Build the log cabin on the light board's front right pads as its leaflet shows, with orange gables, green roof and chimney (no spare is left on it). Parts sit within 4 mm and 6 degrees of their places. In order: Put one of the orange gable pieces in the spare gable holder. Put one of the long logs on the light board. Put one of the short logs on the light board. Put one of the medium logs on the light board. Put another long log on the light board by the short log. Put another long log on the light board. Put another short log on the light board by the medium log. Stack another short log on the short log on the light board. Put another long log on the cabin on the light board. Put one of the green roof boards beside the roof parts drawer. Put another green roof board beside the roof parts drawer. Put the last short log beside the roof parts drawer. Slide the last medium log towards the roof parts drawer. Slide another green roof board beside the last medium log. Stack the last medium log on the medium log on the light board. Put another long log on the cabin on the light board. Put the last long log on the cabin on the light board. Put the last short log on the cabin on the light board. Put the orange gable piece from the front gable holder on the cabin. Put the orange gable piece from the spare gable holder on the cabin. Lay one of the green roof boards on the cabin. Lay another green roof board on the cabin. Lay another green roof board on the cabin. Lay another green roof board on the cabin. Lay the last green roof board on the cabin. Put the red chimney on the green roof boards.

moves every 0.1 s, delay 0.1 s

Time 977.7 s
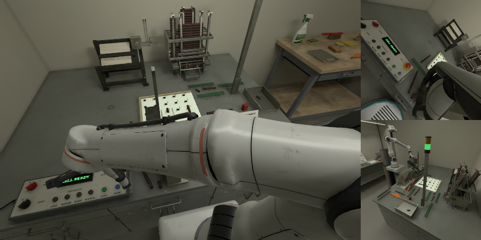C547 R453650312521596484472522593012t524542655i525591656m509562605r486557594l470555585e539534262 E488547

R501546510508532502500
R501548515509534501500
R501546522509534500500
R502545527509534500500
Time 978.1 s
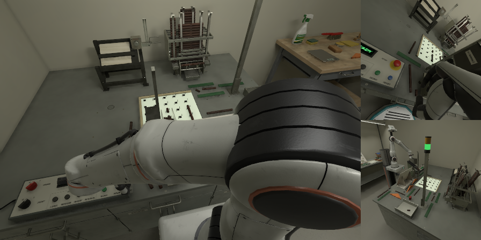C547 R453668317513598486513512598012t524542655i525591656m509562605r486557594l470555585e522535268 E488547

R501544533509534500500
R501543537509533500500
R503543539508531502500
R505544538507527504500
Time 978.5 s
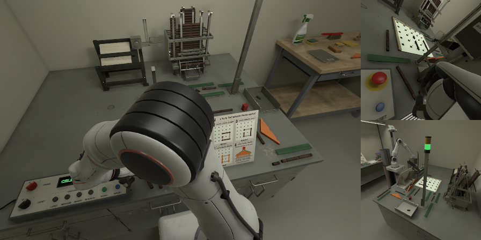C547 R453688331508599493561501580012t524542655i525591656m509562605r486557594l470555585e494545280 E488547

R506538530506521505500
R506529520504514505500
R504515510503507504500
hold
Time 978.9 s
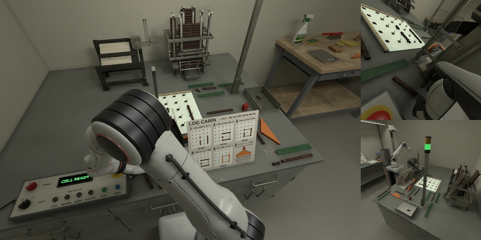C547 R455705344501600499583500556012t524542655i525591656m509562605r486557594l470555585e482557292 E488547

hold
hold
R499506501
R498512502
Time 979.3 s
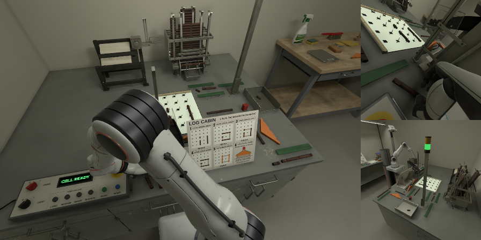C547 R455706345500600500584500554012t524542655i525591656m509562605r486557594l470555585e481557293 E488547

R499514501
R501512500
R502509499
R501505500
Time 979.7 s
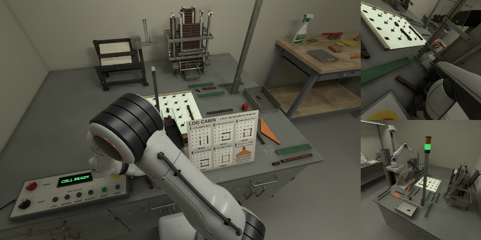C547 R454712346500600500584500554012t524542655i525591656m509562605r486557594l470555585e478561295 E488547

hold
hold
hold
Rt500503500i500495500
hold
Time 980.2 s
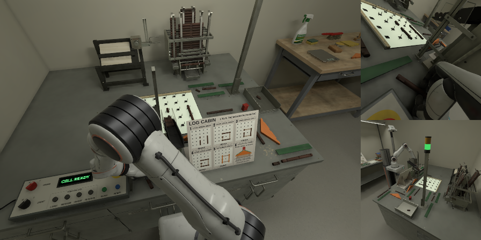C547 R454713346500600500584500554012t524542655i525591656m509562605r486557594l470555585e477562296 E488547

Rt500503500
Rt500503500i501495500
Rt500503500i501495500
Rt500503500i501495500
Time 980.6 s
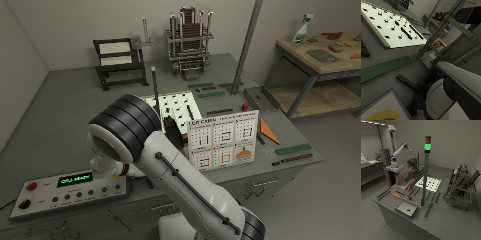C547 R454713346499600500584500554005t525547655i526584657m509562605r486557594l470555585e477562296 E488547

Rt500503500i500495500
Rt500499500i499500500
Rt500502498i500498498m500500499r500500499l501500499
R501500499t500505497i501495497m500500496r500500496l501501496
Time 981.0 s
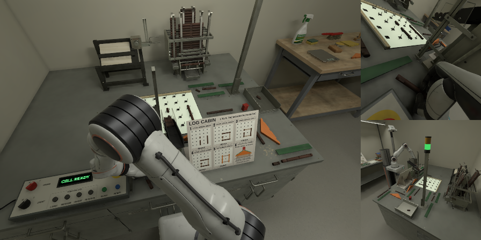C547 R454713346499600500584500554003t524547655i525582657m509562605r486557594l470555585e477562296 E488547

Rt501507497i502493497m500499495
Rm500500495r500500496l501501496
Rt501507498i501493498m500500495r499500496l501501496
Rm500500496r499500496
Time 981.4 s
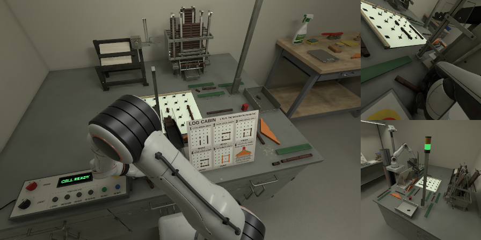C547 R454713346500600500584500554001t525549654i527581656m509561600r486557589l470556580e477562296 E488547

Rt501507498m500500496r500501496l500501497
Ri501493496m500500496r500501496l500501497
R501495500
R501486500m500500496r500501496l500501497
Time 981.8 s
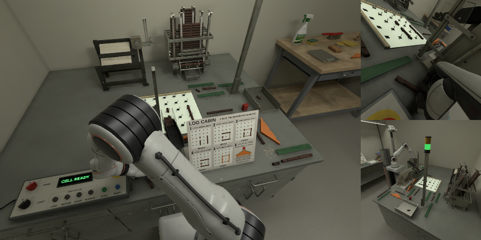C547 R454713346500600500584500554001t524549654i526580657m509562594r486558584l470558576e477562296 E488547

R499477505500499499500
R496473513499498498500m500501497r499501497l500501497
R491470526497496496500
R487465540495494493500m500502498r499502498
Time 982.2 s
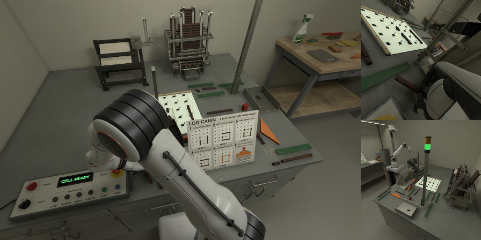C547 R452701352503600498582499557001t524549654i526580656m509562590r486559580l469559572e482558295 E488547

R484462549493492493500
R484460553492490496500
R484459554492487499500
R485457552494485502500
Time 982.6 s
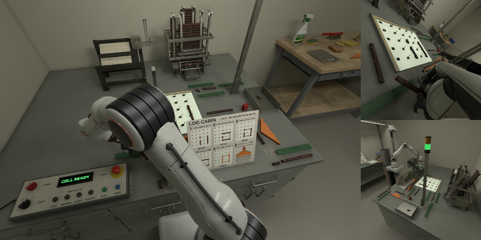C547 R446686371510599489574500567001t525549654i526580656m509564589r485560579l469559572e484560301 E488547

R488454549496484504500
R493449545497485506500
R500444540498487507500
R507440534498489507500
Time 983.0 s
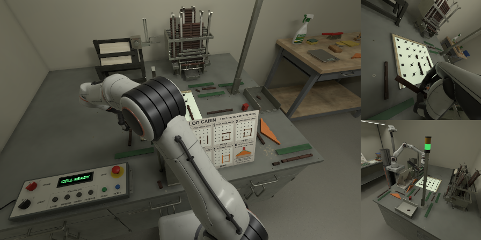C547 R441665391508598483557510582001t525549654i526580656m509564589r485560579l469559572e489559306 E488547

R515438529498491507500
R522440525497492507500
R530444525497491508500
R538450528496489509500
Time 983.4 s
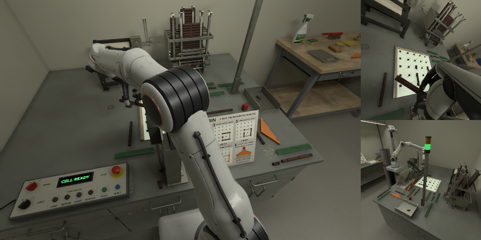C547 R450637405500598478541520589001t525549654i526580656m509564589r485560579l469559572e502551305 E488547

R545465532496488511500
R550486538497487512500
R549508541499487512500
R544526542503489510500
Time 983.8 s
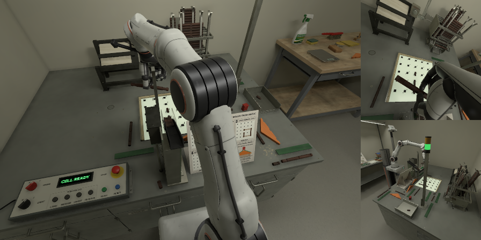C547 R467628419491596473521529593001t525549654i526580656m509564589r485560579l469559572e511550309 E488547

R537539540505491507500
R529548536506491503500
R522554533508492500500
R517558530508492499500
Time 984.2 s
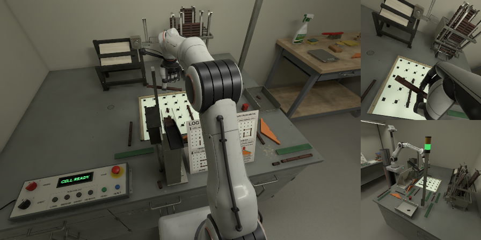C547 R481645437488596476503525597001t525549654i526580656m509564589r485560579l469559572e518556320 E488547

R514560528508492498500
R514561529508493497500
R515560529509493497500
R516558529509493498500
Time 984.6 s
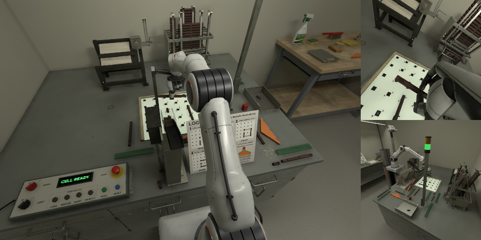C547 R488671450495599484492516598001t525549654i526580656m509564589r485560579l469559572e519567331 E488547

R517557528509494498500
R517555527510494498500
R513547522509495499500
R509535515507497499500
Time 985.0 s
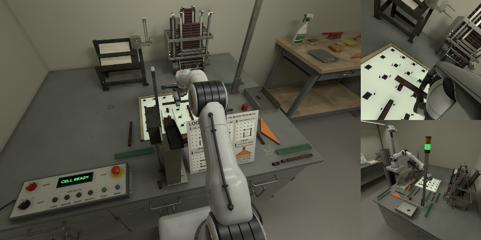C548 R496695464500600495482505598001t525549654i526580656m509564589r485560579l469559572e521583342 E488547

R505521508506498499500
R501510502
hold
hold
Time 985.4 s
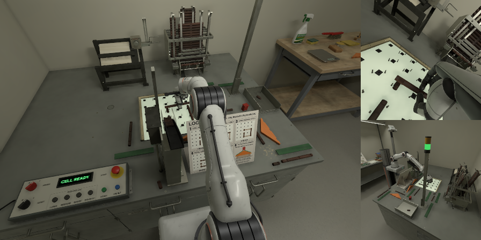C547 R498702468501600501479500598001t525549654i526580656m509564589r485560579l469559572e522590345 E488547

hold
hold
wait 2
R499500499
hold
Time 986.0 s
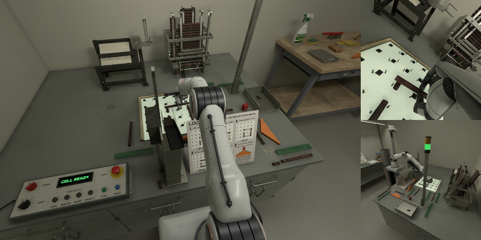C547 R498703468501600501479499598001t525549654i526580656m509564589r485560579l469559572e522590345 E488547

R500499499
hold
R501499499500500501500
R502504499500501503500
R502509500499502504500
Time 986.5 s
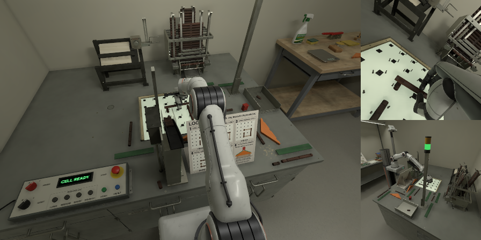C547 R497703468500600501479499598001t525549654i526580656m509564589r485560579l469559572e522590345 E488547

R502512500499502503500
R501511500
R501508499
R500506499
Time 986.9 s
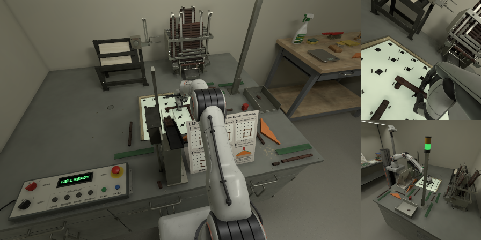C547 R498708468496600500481500598001t525549654i526580656m509564589r485560579l469559572e523594346 E488547

hold
hold
hold
R501499499
hold
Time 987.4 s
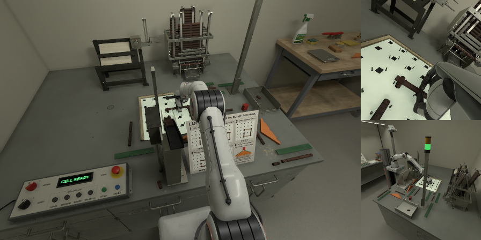C547 R498710468496600500481499598001t525549654i526580656m509564589r485560579l469559572e523595347 E488547

Rt500504499i500497499
Rt499500500i500499500
Rt500499500i500501500
Rt500498500i500502500
Rt501498499i500502499
Rt501497500i500503500
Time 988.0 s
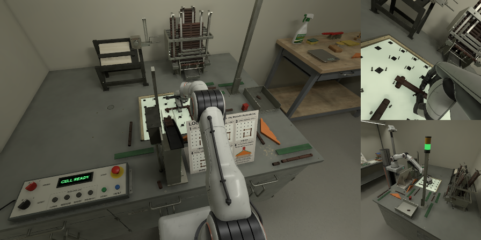C547 R498710468496600500481499598005t524547655i526582656m509564589r485560579l469559572e523595347 E488547

Rt500493500i499508500m500499506r500500504l501498505
Rt500496500m500499508r500498505l500498505
Rt499498500m500499508r500498510l501497509
Rm500500509r500498507
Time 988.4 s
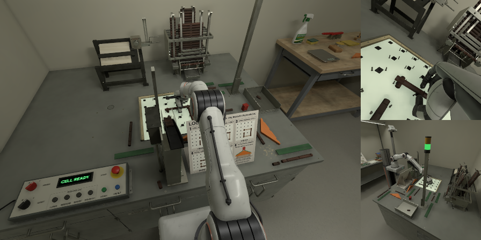C547 R498710468496600500481499598013t525542654i525589656m509563596r486559584l469557576e523595347 E488547

Ri500501500m500500508r500500505l500500504
Rm500500506r500500503l501500503
Rr500500503
Rm500500502l501500502
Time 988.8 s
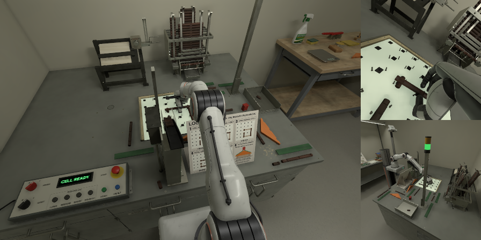C547 R498710468496600500481499598013t524542654i525591656m509562604r486558591l469556583e523595347 E488547

R500493499r500499502l500500502
R500483499l500500501
R500478500
R500481501501500500500
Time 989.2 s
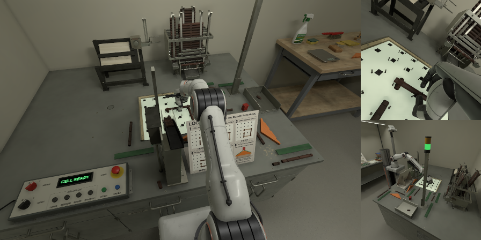C547 R498705468496600500481499598013t524542654i525591656m509562606r486557593l469556585e523593346 E488547

R500485503502500500500
R500485505503500500500
R500488505503500500500
hold
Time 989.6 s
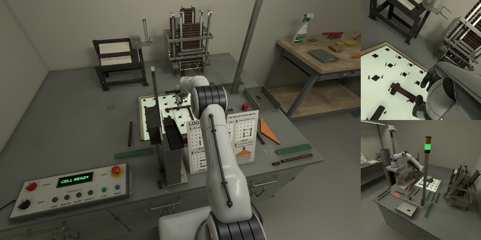C547 R497699470496600504482496598013t524542654i525591656m509562606r486557593l469556585e523589345 E488547

hold
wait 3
R501498500
hold
hold
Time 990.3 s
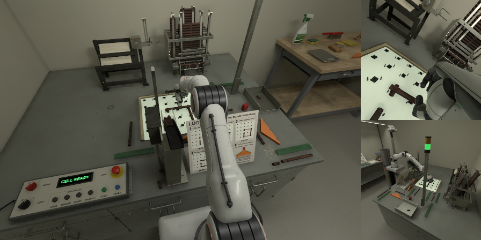C547 R497698471496600504482495598013t524542654i525591656m509562606r486557593l469556585e523589345 E488547

hold
Rt500499502i499502503
Rt500491511i497513514
Rt500472521i496535521
Rt501455520i496548516
Rt498454509i500540505
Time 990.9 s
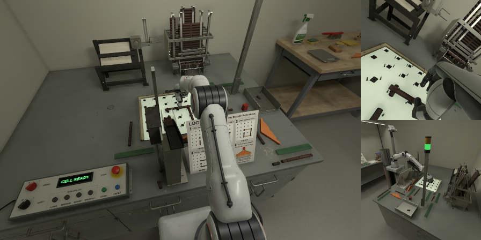C547 R497698471496600504482495598031t524532666i522606672m509562606r486557593l469556585e523589345 E488547

Rt497469500
Ri501508498
Rt499495499
Ri500502500
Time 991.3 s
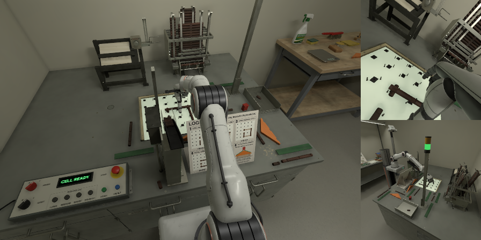C547 R497698471496600504482495598098t522485676i521647677m509562606r486557593l469556585e523589345 E488547

hold
R508498497t500509502i500495502
R520495494498500501500t500511501i500490501
R537492491496500501500t500511501i500488501
